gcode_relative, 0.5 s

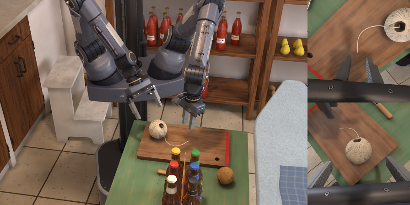R 391 13 909, 48 34 -81, 56 -83 -2, 110. L 488 155 895, -1 -7 -100, -90 -43 4, 30. Base. Camera 1714 -188 1884, -81 14 -57, 17 99 0

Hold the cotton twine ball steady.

T1 G91 G1 X1.9 Y11.1 Z-10.9 A-1.4 B0.2 C-0.3 S110.0
T2 G91 G1 X4.6 Y-0.3 Z-13.1 A3.0 B-0.1 C-5.4 S30.0
